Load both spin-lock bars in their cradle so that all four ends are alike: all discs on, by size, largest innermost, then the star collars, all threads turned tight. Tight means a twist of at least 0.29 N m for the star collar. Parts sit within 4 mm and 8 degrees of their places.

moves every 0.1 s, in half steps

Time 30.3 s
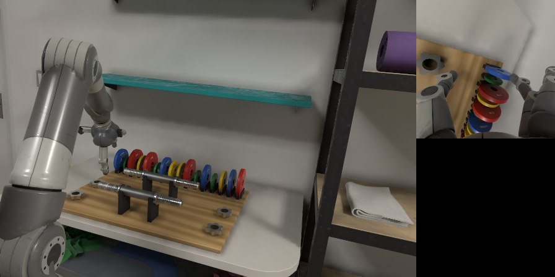C514 R412603554501584554502446584120t500425678i530622659m500568680r470622659e427509426

R557506534502534499500t500499499i500501499m500501499r500501499
R566506540502534499500t500512502i500496503m500480501r500496503
R572508541502532499500t500501499i500501500m500503499r500501500
R563506535501522497500
R548504528501512497500
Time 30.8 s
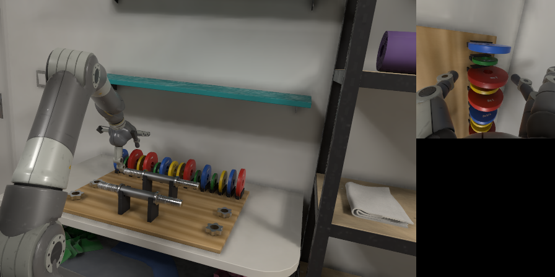C514 R430605564516584552524446581122t500426677i530625657m500571679r470625657e425515434

R526502513502506499500
hold
R500498500i500501499r500501499
R500500500500500500500
hold
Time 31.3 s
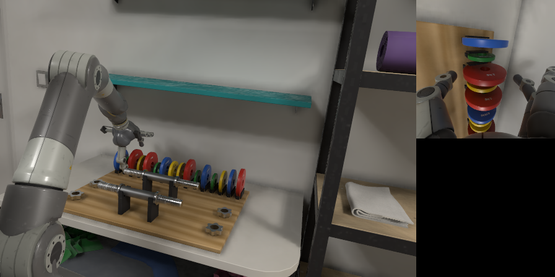C514 R432605566517584552526445580126t500424676i530623658m500573678r470623658e425516436

R501502502
R502514511496500501500r500502498
R505528518489500502500i500502498
R508532522488500504500
R505524518491500504500t500504500m500496500r500502498
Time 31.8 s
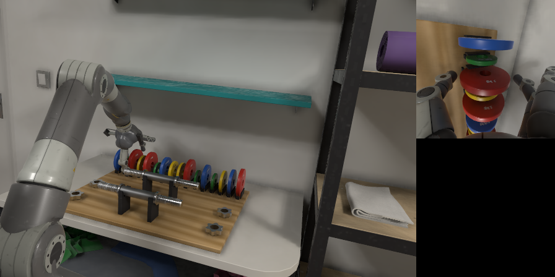C514 R433611569515588546527452584126t500424676i530623659m500573678r470623659e427521442

R502514511t500512500i500502498m500488500r500502498
R503508505m500488500
Rt500509500i500502498m500488500
Rt500494500m500488500
Rt500500501i500502498m500492501r500502498
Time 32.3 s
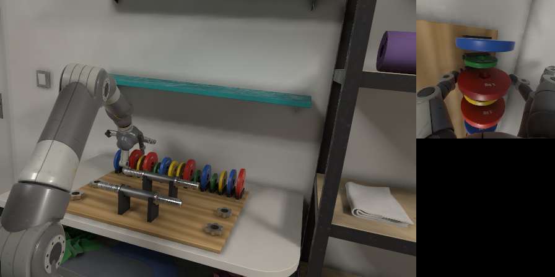C514 R433613570514588545527453584106t500431676i530622659m500561678r470622659e428523445

Rt500516502i500499501m500474499r500499501
Rt500532500i500496503m500458493r500496504
Rt500535498i500493506m500452490r500492506
R500498500t500538497i500492506m500447488r500491507
R500478500509500496500t500538496i500492506m500447487r500492506
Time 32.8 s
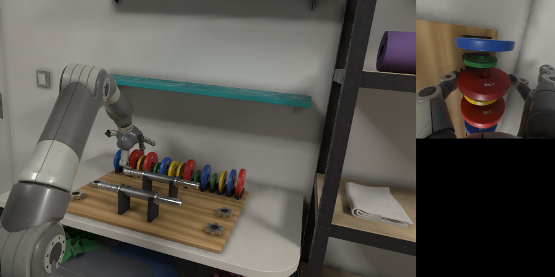C514 R433612571515588545527453584102t500432677i530614666m500558678r470613666e428523445

R499456498517500496500i500492505r500492505
R495440486512500496500t500537497i500493505r500495503
R491438465502500499500i500494504m500448488r500496503
R484464438494500502500i500495503r500494503
R479486417491500504500i500499500r500496502
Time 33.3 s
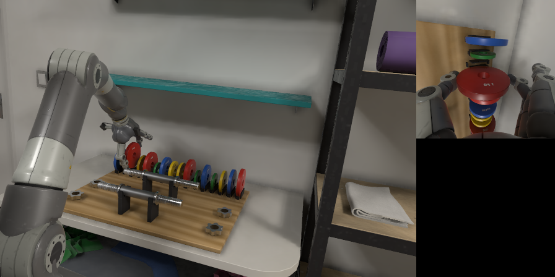C514 R431603561516586548526449582102t500432676i530604673m500557678r470603673e426515434

R475498408489500502500i500499500r500501499
R474500406489500502500i500498501
R473502404489500505500i500495502
R474502406489500505500
R475500408489500502500i500496502
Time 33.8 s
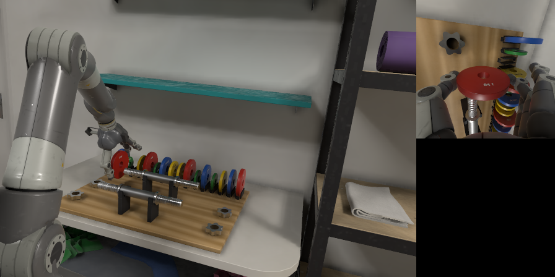C514 R425604537513590542528456586102t500432676i530600674m500557678r470603674e424505417

R474500406489500502500i500495502
R474502406489500502500
R474502406488500504500
R474502406488500504500
R475500408488500504500
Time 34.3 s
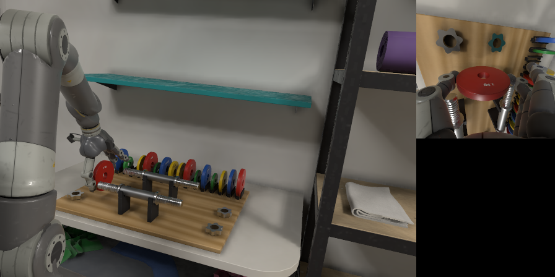C514 R418607512511593534528464589102t500431676i530595676m500557678r470603674e422500399

R478500415488502504500
R483498426488502504500
R499498450
R516496470494500502500
R515494487
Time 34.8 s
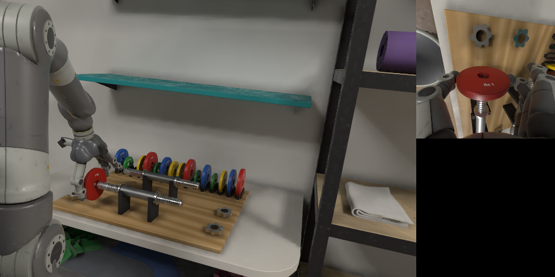C514 R416608495509596527530471591102t500431676i530595676m500557678r470603674e421498388

R505494497498500501500
hold
hold
hold
R510494493
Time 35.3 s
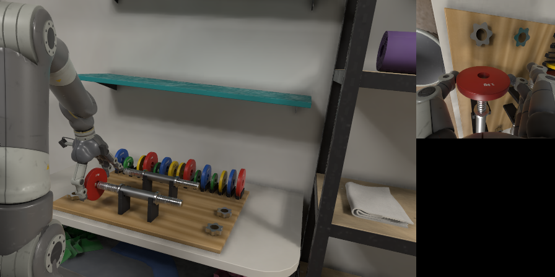C514 R417608494509596526530472591102t500431676i530595676m500557678r470603674e421498388

R519494489
R525492487
R529492490
R539494486
R546494483
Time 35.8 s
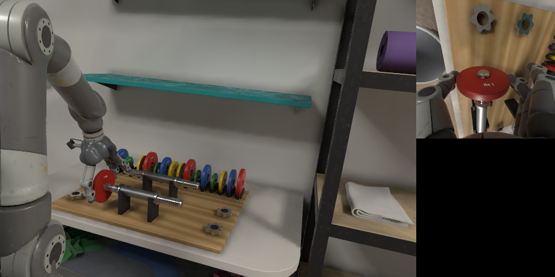C514 R424608491509596527530472591102t500431676i530595676m500557678r470603674e422498384

R552494481
R551494482
R543494485
R531500488t500529499m500460493r500504497
R518500495t500510501m500486500r500502499
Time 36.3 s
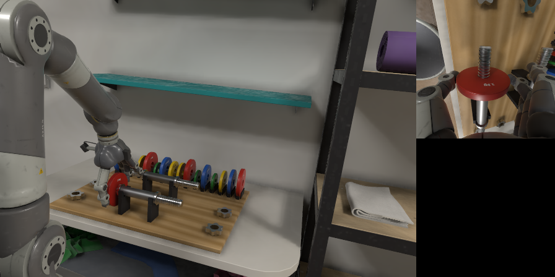C514 R437608487508596527530472591103t500431676i530595676m500557678r470602674e422498381

R511498498t500499500m500501500r500501500
R506498498t500498500m500502500
Rt500498500m500503500
Rt500497500m500504500r500499500
Rt500491501i500514493m500514500r500511493
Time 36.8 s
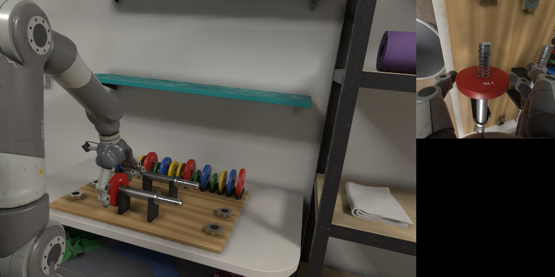C514 R438607487509596527530472591112t500426676i530595676m500562679r470602674e422498380

Rt500491500i500520489r500514490
Rt500496500i500520488r500517488
R499498498t500501499i500518486m500504499r500513489
R492484496
R490468492
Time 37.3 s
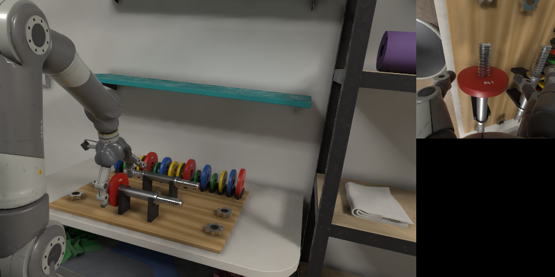C514 R437605486509596527530472591129t500421676i530623658m500574678r470620661e422498379

R507460493502500499500t500500501i500503498m500498500
R531458496506500498500t500502500m500500501
R555458506508500497500m500501500r500505496
R565460521508500497500m500501500
R567466544511500498500
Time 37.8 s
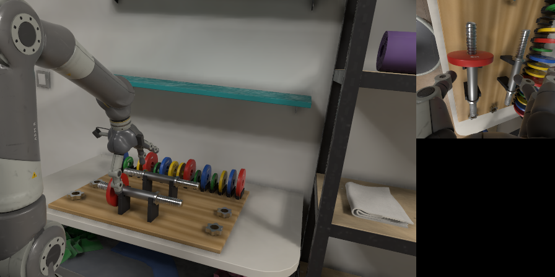C514 R449593489510594533529466589127t500424676i530625657m500574678r470624658e422498374

R564470561511500498500
R557474572508500497500
R552480579508500497500
R548484581509500496500
R547486582509500496500
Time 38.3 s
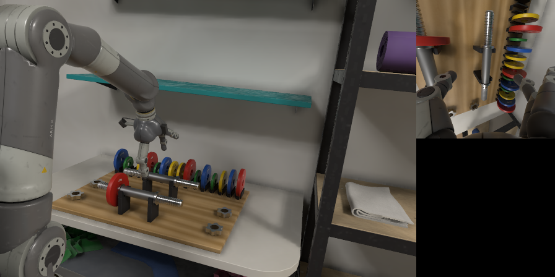C514 R464587510512591540528458587127t500424676i530625657m500574678r470625657e426498390

R546490585509502496500
R546496585509500496500
R548506581511500498500
R552516579511500498500
R552534571511500498500
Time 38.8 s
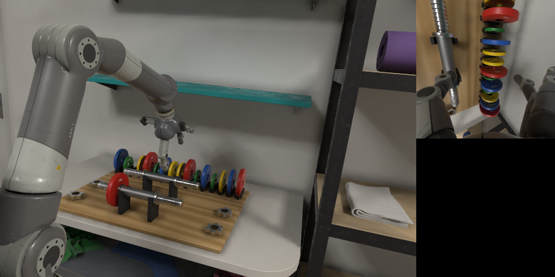C514 R478589533515588546527452583127t500424676i530625657m500574678r470625657e432503410

R550550562511500495500
R550560551509500496500
R547562543509500499500
R539552532508500497500
R526538521
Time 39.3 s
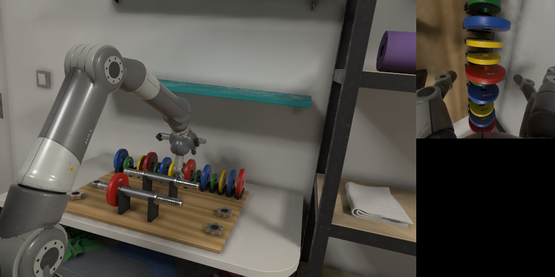C514 R491604545517584551526446580127t500424676i530625657m500574678r470625657e441511425

R510518510
hold
hold
hold
R502516511497500502500
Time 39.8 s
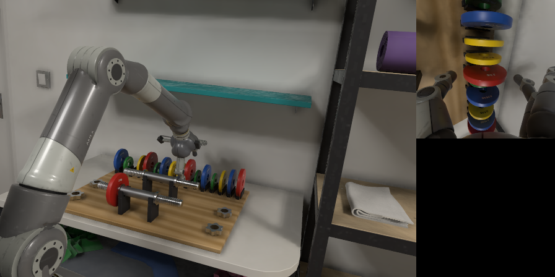C514 R492605546517584552526446580127t500424676i530625657m500574678r470625657e442512426

R506530520491500504500
R508534522488500504500
R507526517491500504500t500504500m500496500
R504514509t500511500m500488500
R502508506t500511500m500488500
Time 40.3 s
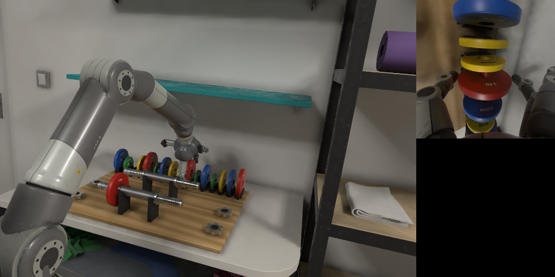C514 R493613551514588545527453584114t500430676i530625657m500567678r470625657e445518435

Rt500509500m500488500
Rt500498500m500488500
Rt500495500m500499500
Rt500509502i500498502m500482500r500497503
Rt500524501i500495505m500462495r500493506
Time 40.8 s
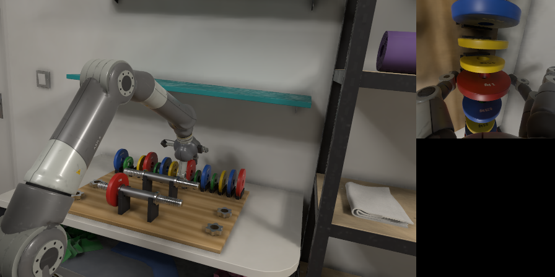C514 R493613551514588545527453584104t500431677i530624658m500559678r470624658e445518435

Rt500534499i500491507m500449489r500493506
Ri500492507r500492506
Rt500538497i500492506m500446487r500492506
R499496498502500499500i500492506r500492506
R500476500509500496500t500537497i500492505r500492505
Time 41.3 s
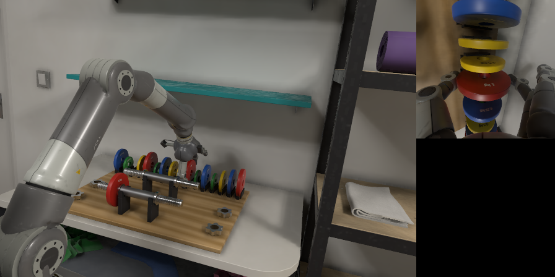C514 R493613551514588545527453584102t500433676i530612667m500558678r470613667e445518435

R499452498515500494500i500493505r500492505
R501428480i500494504r500492505
R504416456500500500500r500492505
R508426434494500502500i500500499r500494503
R509440418492500503500i500501499
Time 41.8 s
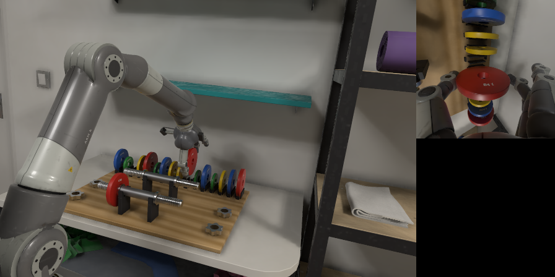C514 R494596540516586549526449582102t500431676i530604672m500557678r470600675e441510423

R508448409491500504500i500499500
R510452408491500504500i500495503r500497501
R511460407489500502500
R515468405489500502500i500496502r500496501
R515478402491500504500
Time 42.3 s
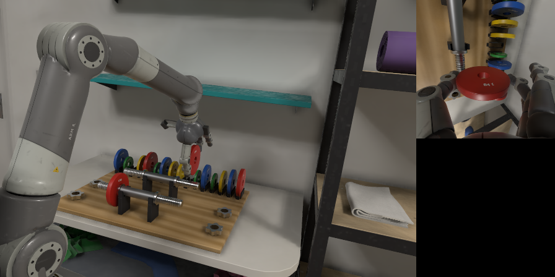C514 R497587515514590542527456585102t500432676i530599675m500557678r470595676e437502405

R516490399491500504500
R514504400489500502500i500498500
R512516404489500502500
R509528407489502505500i500497501
R506538411489502505500
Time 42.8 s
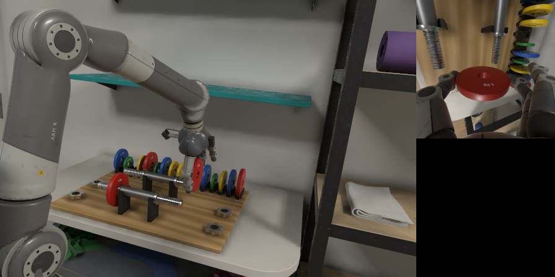C514 R500592488511593535529464588102t500431676i530596675m500556678r470594676e432499392

R503546416489500502500
R496550420489500502500
R495548429489500502500
R491542441491500504500
R482528466
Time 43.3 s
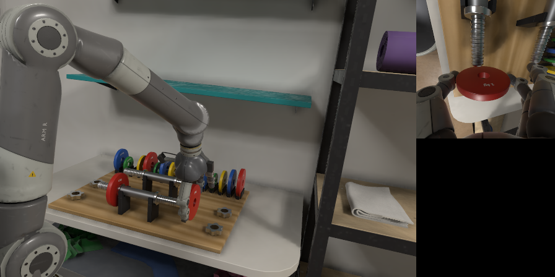C514 R499607469508596528530471591102t500431676i530595676m500556678r470594676e430498387

R477512487496500501500
R481500496
hold
hold
hold
hold
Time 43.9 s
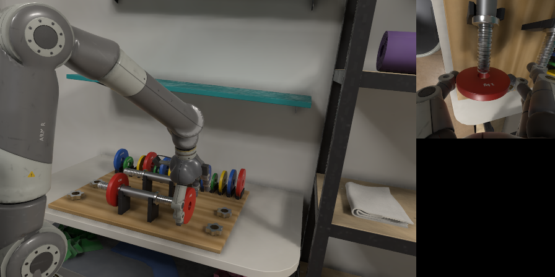C514 R496608468509596526530472591102t500431676i530595676m500557678r470594676e429498386

R489494502
R477494506
R471492508
R471492508
R464494511
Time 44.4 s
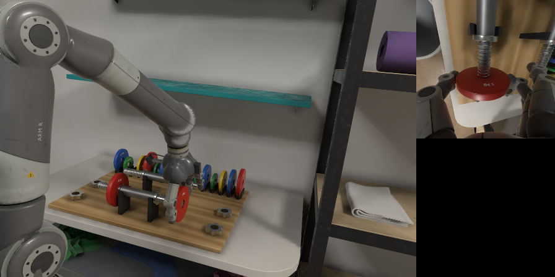C514 R490608470509596526530473591102t500431676i530595676m500556678r470594676e427498384

R453494516
R445494516
R448494516
R456494513
R466500511t500529499m500459493
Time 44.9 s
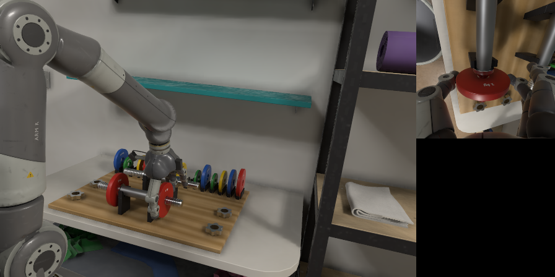C514 R476608475509596526530472591102t500431676i530595676m500556678r470594676e424498381

R480500506t500510501m500486500
R491498504t500499500m500501500
Rt500498500m500502500
R497500499t500498500m500503500
Rt500497500m500504500
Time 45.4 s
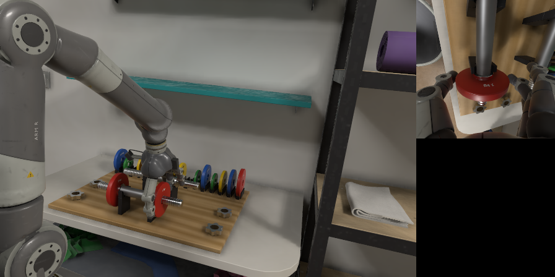C514 R474608475509596526530472591109t500427676i530595676m500559678r470594676e424498381

Rt500492500i500514492m500514500r500514493
R500500500t500492500i500517491r500517491
Rt500496500i500517490r500520488
R502496499t500502500i500514490r500514490
R506476491t500505500i500513490r500511492
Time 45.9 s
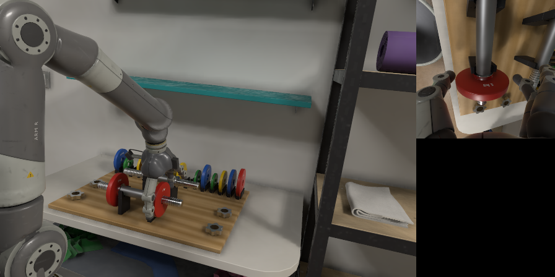C514 R474607475508596526529473592128t500421676i530617663m500572678r470617663e424498380

R516456484503500501500r500508494
R544446497508500497500
R570448520512502496500t500502500i500502498m500497500r500504497
R572456552512502496500t500503500
R561464575511500498500t500503500
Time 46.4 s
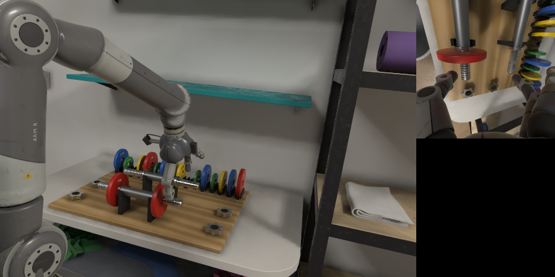C514 R489593481511593534529464589121t500426676i530624657m500570678r470625657e425498381

R547472589509500496500i500500501m500495500r500499501
R540476594511500495500t500510501i500495504m500483501r500496503
R535480597511500495500t500501500i500499500m500497500r500499500
R535486600509500496500i500502498m500505499r500501499
R533496601512500496500i500505496m500509499
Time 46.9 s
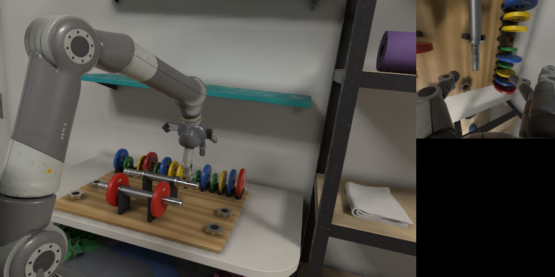C514 R500588508513590541528456586113t500429676i530620661m500566678r470624657e435500399

R530508601512500496500
R527526596512500496500i500504497
R522548592512500496500
R520562581511500495500
R515566572511500495500
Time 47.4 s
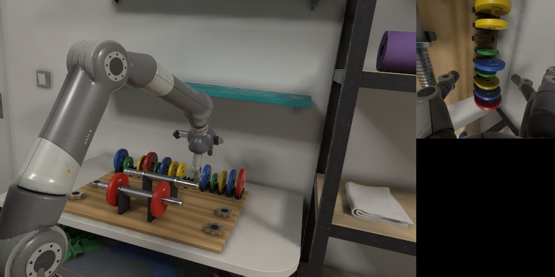C514 R507599533516586549527449581117t500429676i530624658m500569678r470624657e445508418

R510558556
R507544539506500498500
R502522520
hold
hold
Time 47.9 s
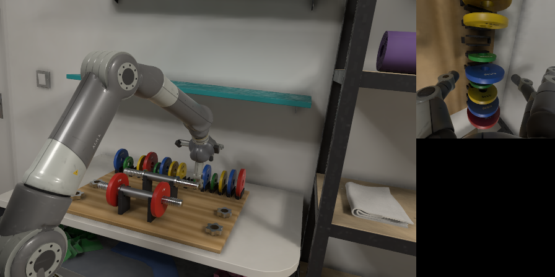C514 R509606540517584552526446580117t500429676i530624658m500569678r470624657e449513426

hold
R502516511494500502500
R506530520486500505500
R507536524483500504500
R505526518486500505500t500505500m500496500
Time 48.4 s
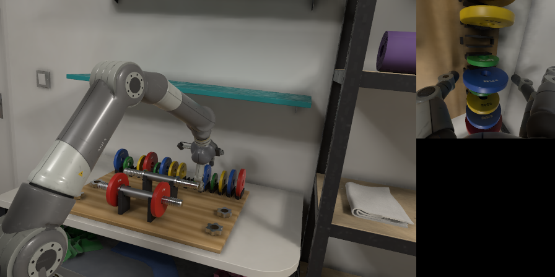C514 R510612544514589543528454585116t500429676i530624658m500569678r470624657e451519433

R502514511t500513500m500488500
R502508506t500512500m500488500
Rm500488500
R500500500t500493500m500488500
Rt500499500i500500499m500492500
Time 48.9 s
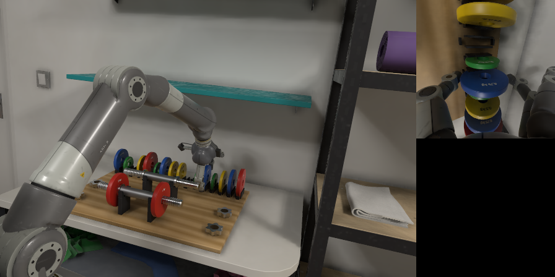C514 R510614545513590542528456585097t500435676i530624658m500555678r470624657e452521436

Rt500515500i500497502m500474497r500495504
Rt500529499i500494505m500456491r500493506
Rt500532497i500494505m500451487r500493506
Rt500536496i500495504m500446485r500492506
Rt500536495i500495503r500492506
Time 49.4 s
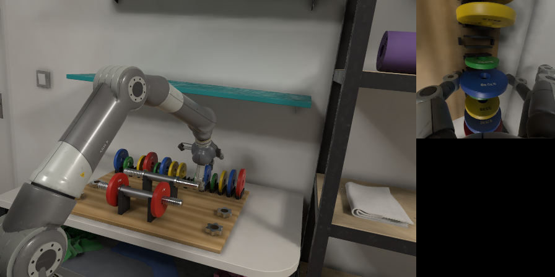C514 R510614545513590542528456585092t500438676i530613667m500553678r470615665e452521436

R500500500i500495503r500492506
R500484500508500497500i500497502r500492505
R500460500522500492500i500493504r500492505
R500436486519500492500
R502420460505500497500r500493504
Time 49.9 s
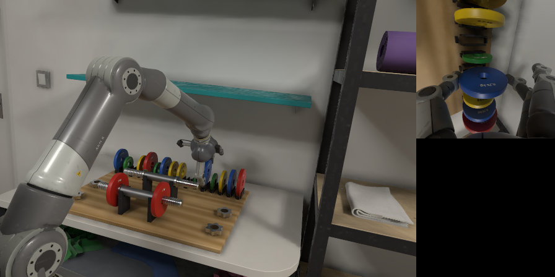C514 R510607544517585551526447580092t500437676i530604672m500552678r470605672e450516429

R506430438495500503500i500495502
R509444418491500504500
R509460407488500504500i500495502m500448485r500497501
R505470402488500504500i500495502
R501484400491500504500
